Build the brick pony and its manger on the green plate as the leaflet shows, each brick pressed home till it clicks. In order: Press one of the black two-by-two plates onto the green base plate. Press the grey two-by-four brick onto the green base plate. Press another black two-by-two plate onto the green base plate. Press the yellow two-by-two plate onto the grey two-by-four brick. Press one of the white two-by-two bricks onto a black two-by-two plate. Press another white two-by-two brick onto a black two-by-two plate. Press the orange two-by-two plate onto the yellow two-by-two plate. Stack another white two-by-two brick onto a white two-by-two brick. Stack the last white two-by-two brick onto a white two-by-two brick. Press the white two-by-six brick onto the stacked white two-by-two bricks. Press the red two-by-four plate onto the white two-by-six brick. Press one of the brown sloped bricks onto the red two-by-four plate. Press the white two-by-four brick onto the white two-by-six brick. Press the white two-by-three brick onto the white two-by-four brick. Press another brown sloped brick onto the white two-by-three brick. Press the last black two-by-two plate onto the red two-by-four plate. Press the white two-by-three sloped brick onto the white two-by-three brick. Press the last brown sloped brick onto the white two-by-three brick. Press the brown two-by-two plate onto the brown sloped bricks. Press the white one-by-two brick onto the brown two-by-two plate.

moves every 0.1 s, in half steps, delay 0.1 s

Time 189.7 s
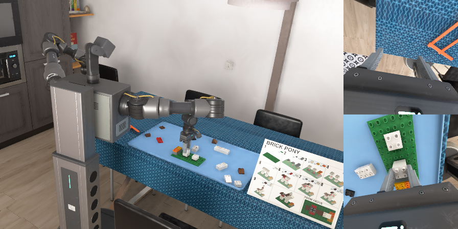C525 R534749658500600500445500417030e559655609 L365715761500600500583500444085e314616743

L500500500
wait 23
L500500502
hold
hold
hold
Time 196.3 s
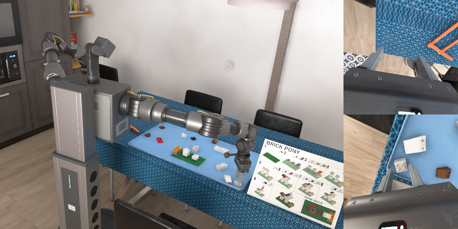C525 R601749592500600500492500600039e549660568 L365715761500600500583500444085e314616743

hold
hold
hold
R498506500
R498514502500498500500
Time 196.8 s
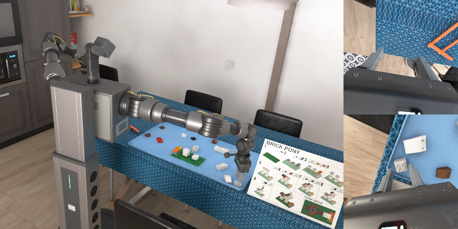C525 R601749592500600500491500600039e549660568 L365715761500600500583500444085e314616743

R500524502
R502528502
R500524500
R498518500
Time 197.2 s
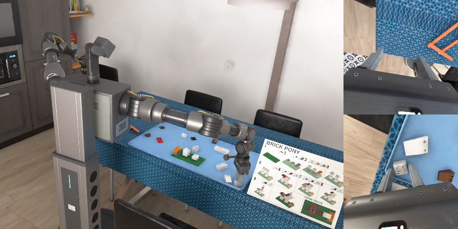C525 R601754593500600500490500600039e550661570 L365715761500600500583500444085e314616743

R498512500
R500506500500500500481
hold
hold
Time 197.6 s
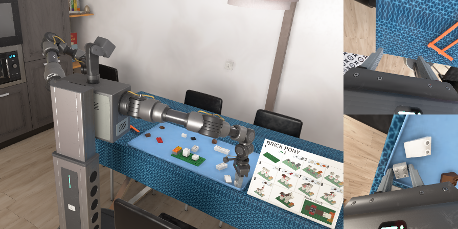C525 R601757593500600500491500600039e550661570 L365715761500600500583500444085e314616743

hold
hold
hold
hold
hold
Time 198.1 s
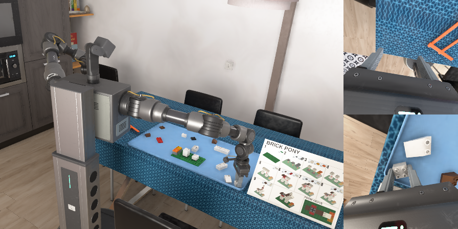C525 R601757593500600500491500600031e550661570 L365715761500600500583500444085e314616743

R500496500
R500478500
R498460502
R491448509500496500500
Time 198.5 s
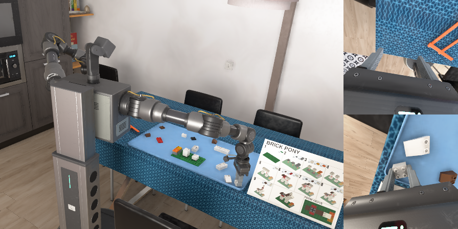C525 R601754593500600500491500600030e550661570 L365715761500600500583500444085e314616743

R482448518500492500500
R466458536500484500500
R449470555500476500500e491482487 Le498500500
R431484575500466502500e496476498
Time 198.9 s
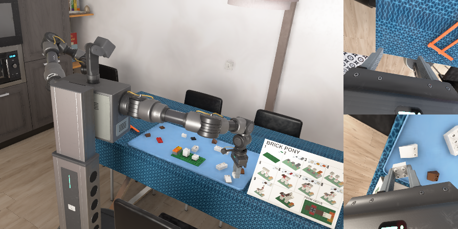C525 R596744598501600500483500599030e548659566 L365715761500600500583500444085e314616743

R417492589500460502500e503480510
R410498598500456502500
R408500600500456502500
R408502602502456500500
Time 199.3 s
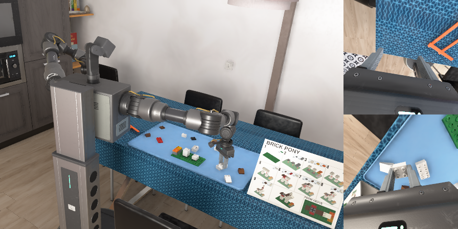C525 R579743616500600499456501590030e548655567 L365716761500600500583500444085e314616743

R413502595502458500500
R433500571500468502500
R459500546500480502500
R472500531500486502500
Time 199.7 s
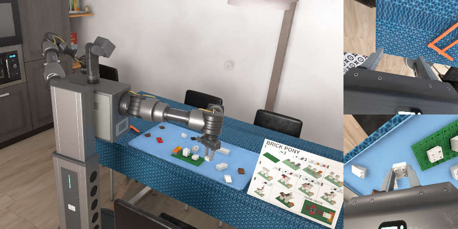C525 R564743632500600500434501575030e552659575 L365716761500600500583500444085e314616743

R475500527500488500500
R475500527500488500500
R475500527500488500500
R472500531500486502500
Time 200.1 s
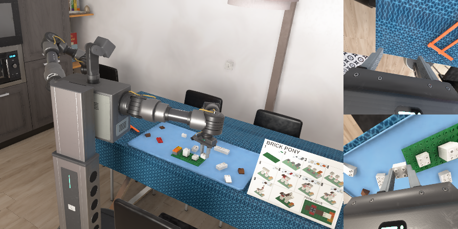C525 R558743638500600500428500569030e554661580 L365715761500600500583500444085e314616743

R463500542500482500500e514500540 Le500502500
R452502553500476500500e516496554
R456510551502478500500e518494554
R468520535500486500500
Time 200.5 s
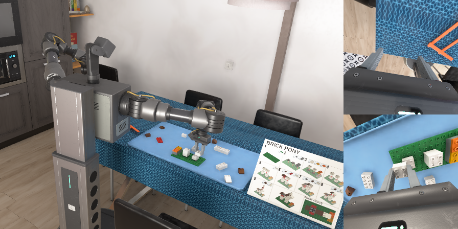C525 R550743647500600500419500559030e556662587 L365715761500600500583500444085e314616743

R486520513500494500500
R496510502
hold
hold
